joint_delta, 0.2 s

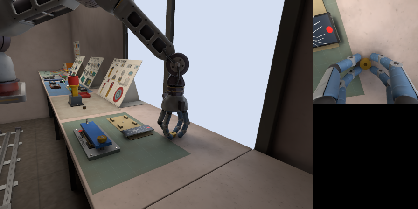R joints 41 64 70 0 47 -30, 782 -459 16, 0 0 -100, 98 -20 0, 21, tips 18 -18 147, 18 18 147, -18 18 147, -18 -18 147. Torso joints 465. Base. Camera 375 -896 290, 58 77 -27, 81 -59 3

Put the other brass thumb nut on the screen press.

R500500500500500500488t500506500i500495500m500494500r500507500 B500500500
